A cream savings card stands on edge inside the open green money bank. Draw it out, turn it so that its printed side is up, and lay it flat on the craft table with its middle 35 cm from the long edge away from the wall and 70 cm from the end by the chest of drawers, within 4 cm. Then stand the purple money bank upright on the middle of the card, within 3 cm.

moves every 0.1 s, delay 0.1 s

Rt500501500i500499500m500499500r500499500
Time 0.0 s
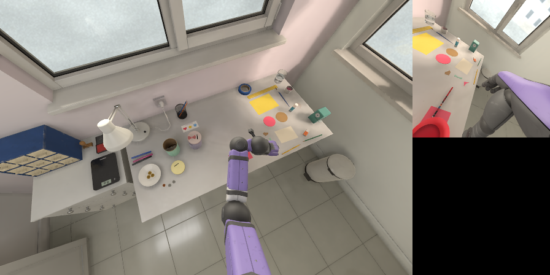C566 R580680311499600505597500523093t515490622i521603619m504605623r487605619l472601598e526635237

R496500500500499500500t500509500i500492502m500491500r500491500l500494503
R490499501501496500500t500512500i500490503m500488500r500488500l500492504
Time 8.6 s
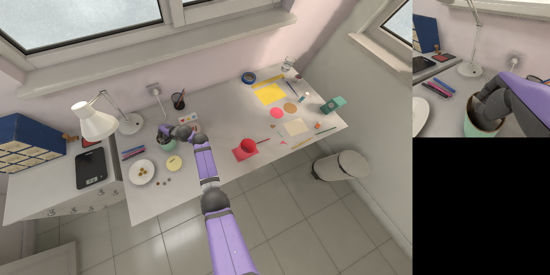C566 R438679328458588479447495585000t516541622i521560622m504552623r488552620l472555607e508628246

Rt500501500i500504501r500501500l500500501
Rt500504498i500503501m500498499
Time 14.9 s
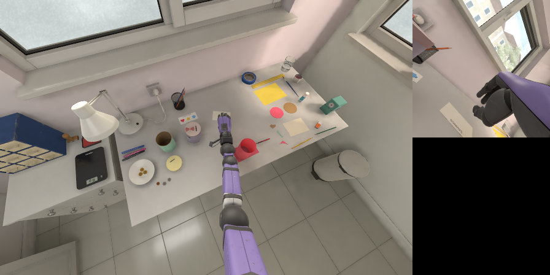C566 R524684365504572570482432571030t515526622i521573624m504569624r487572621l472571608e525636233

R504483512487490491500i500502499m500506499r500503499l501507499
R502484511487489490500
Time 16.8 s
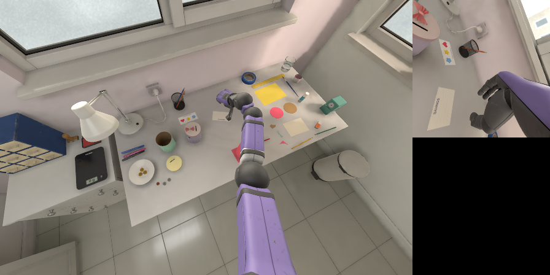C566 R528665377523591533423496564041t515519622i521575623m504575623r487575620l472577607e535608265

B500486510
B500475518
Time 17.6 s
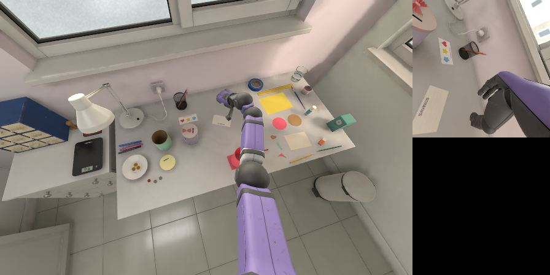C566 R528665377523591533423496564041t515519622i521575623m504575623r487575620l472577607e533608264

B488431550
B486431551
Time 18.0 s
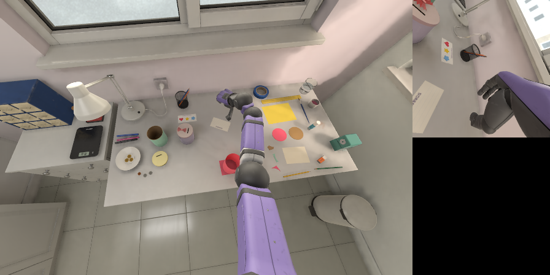C566 R528665377523591533423496564041t515519622i521575623m504575623r487575620l472577607e535608265

B481440545
B481446541
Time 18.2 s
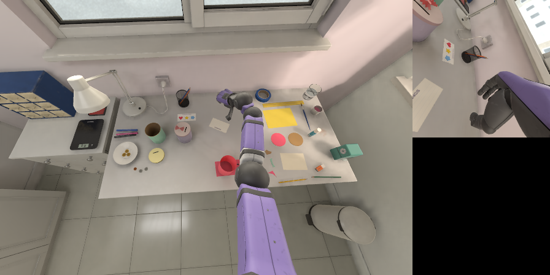C566 R528665377523591533423496564041t515519622i521575623m504575623r487575620l472577607e533608265

B482453536
B483462530
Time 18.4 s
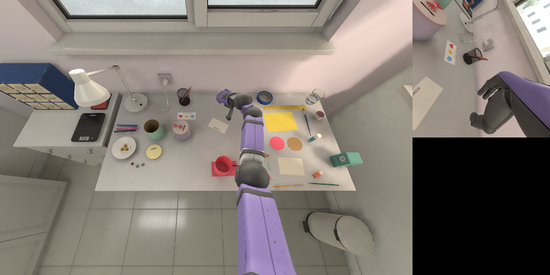C566 R528665377523591533423496564041t515519622i521575623m504575623r487575620l472577607e535608265

B486471524
B490479517
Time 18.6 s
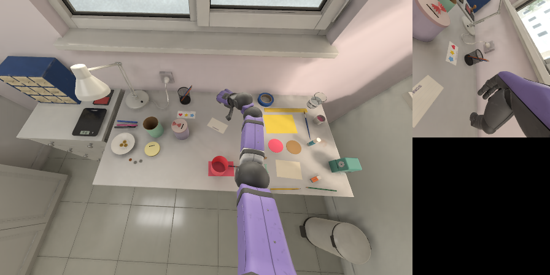C566 R528665377523591533423496564041t515519622i521575623m504575623r487575620l472577607e535608265

B494488509
hold
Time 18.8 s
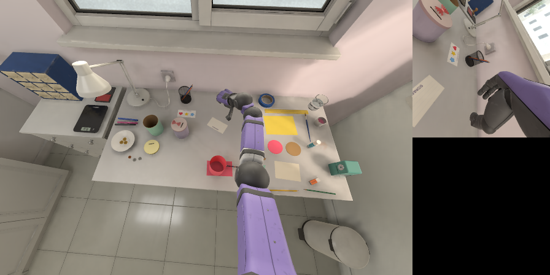C566 R528665377523591533423496564041t515519622i521575623m504575623r487575620l472577607e535608265

hold
hold
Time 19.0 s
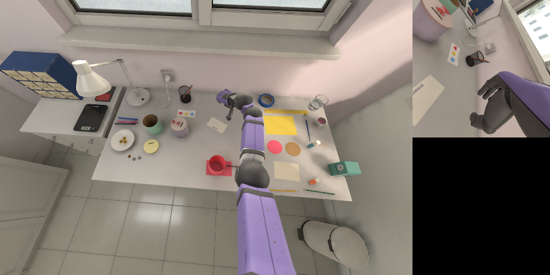C566 R528665377523591533423496564041t515519622i521575623m504575623r487575620l472577607e536608265

hold
hold
hold
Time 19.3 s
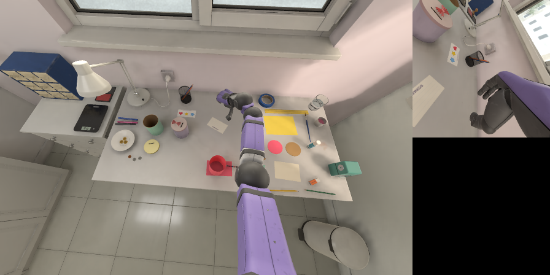C566 R528665377523591533423496564041t515519622i521575623m504575623r487575620l472577607e535608265

R500501500
R500506500e500505500
R500512500e500513500
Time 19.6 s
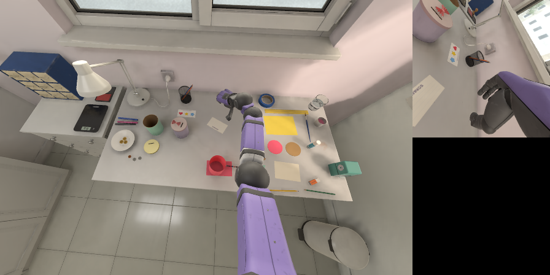C566 R528665377523591533423496564041t515519622i521575623m504575623r487575620l472577607e535608265

R500519500e500520500
R500524500e500523500
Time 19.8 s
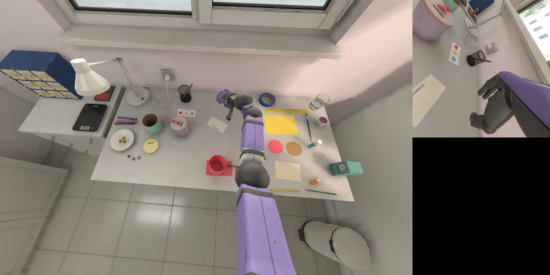C566 R528665377523591533423496564041t515519622i521575623m504575623r487575620l472577607e535607265

R500528500e500523500
R500527500e500522500
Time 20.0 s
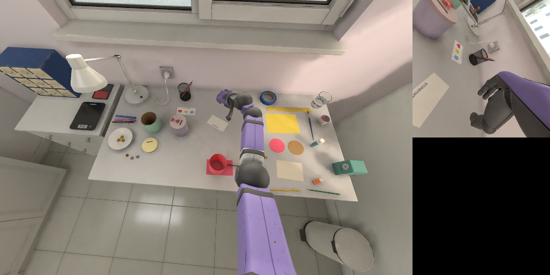C566 R528666377523591533423496564041t515519622i521575623m504575623r487575620l472577607e535607265

R500524500e500522500
R500521500e500522500
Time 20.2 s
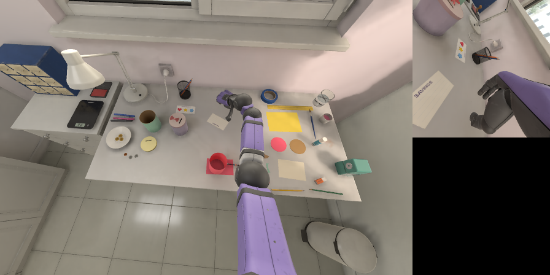C566 R528667377523591533423496564041t515519622i521575623m504575623r487575620l472577607e535608265

R500521500e500521500
R500521500e500521500
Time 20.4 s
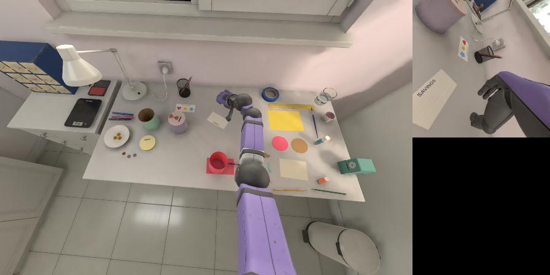C566 R528667377523591533423496564041t515519622i521575623m504575623r487575620l472577607e535607265

R500520500e500521500
R500520500e500521500
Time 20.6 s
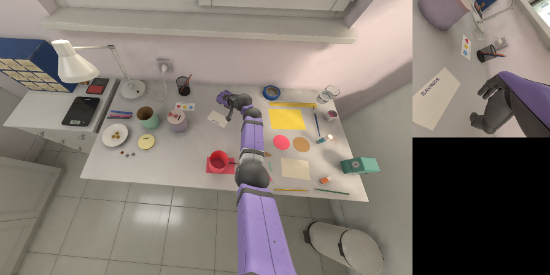C566 R528667377523591533423496564041t515519622i521575623m504575623r487575620l472577607e535607265

R500521500e500521500
R500521500e500521500
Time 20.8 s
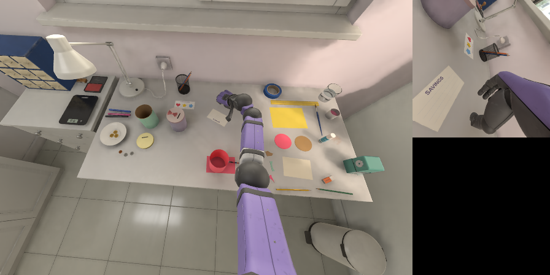C566 R528667377523591533423496564041t515519622i521575623m504575623r487575620l472577607e535607265

R500520500e500521500
R500518500e500522500
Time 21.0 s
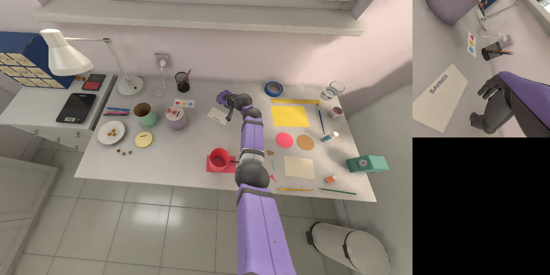C566 R528667377523591533423496564041t515519622i521575623m504575623r487575620l472577607e535607265

R500514500e500522500
R500508500e500514500
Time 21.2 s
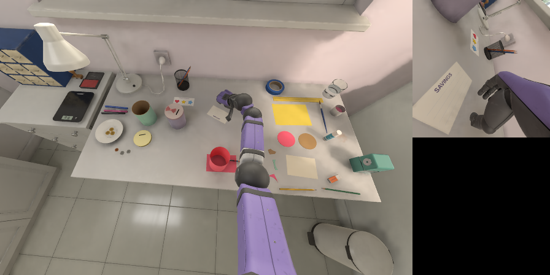C566 R528666377523591533423496564041t515519622i521575623m504575623r487575620l472577607e535607265

R500503500
hold
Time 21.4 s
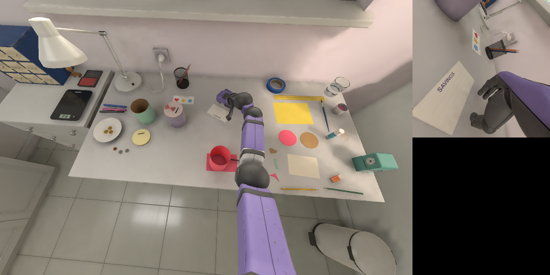C566 R528665377523591533423496564041t515519622i521575623m504575623r487575620l472577607e536608265

hold
hold
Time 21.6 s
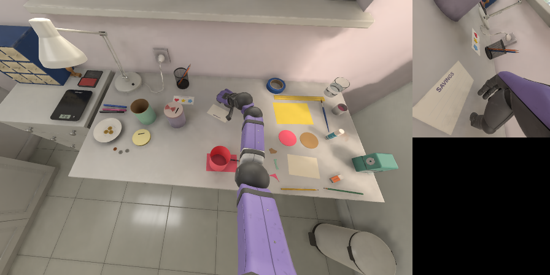C566 R528665377523591533423496564041t515519622i521575623m504575623r487575620l472577607e536608265

hold
R499504500
R498507500
